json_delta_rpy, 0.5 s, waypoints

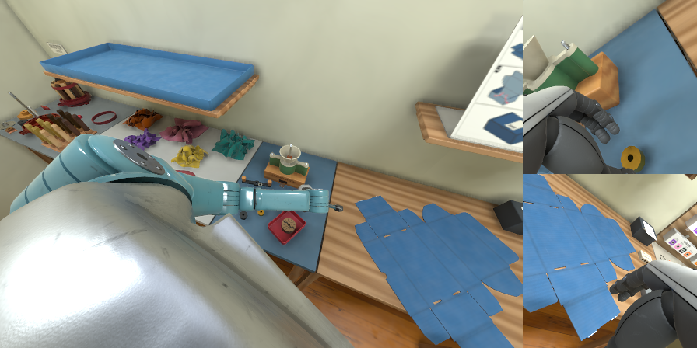R 385 -398 155, 0 0 -100, 100 0 0, 96, tips 15 -12 123, 21 106 124, 4 106 125. L 472 212 50, -1 0 -100, -66 -75 0, 43, tips 15 -18 125, 24 -76 126, 6 -76 125. Base. Head 47 50. Camera 82 56 699, 44 47 -77, 73 -68 0

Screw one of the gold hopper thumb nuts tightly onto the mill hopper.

{"right": {"position": {"x": 0.0, "y": 0.0, "z": 0.1}}, "left": {"position": {"x": 0.0, "y": 0.5, "z": -12.4}, "rotation": {"roll": 0.0, "pitch": -0.1, "yaw": 0.0}, "thumb": {"thumb_x": 0.1, "thumb_y": 0.3, "thumb_z": 0.0}, "index": {"index_x": -0.1, "index_y": -0.1, "index_z": -0.3}, "middle": {"middle_x": 0.7, "middle_y": -0.7, "middle_z": 0.4}}, "base": {"forward": 0.1, "left": 0.1, "turn_left": 0.0}, "head": {"pan": -0.1, "tilt": 0.0}}
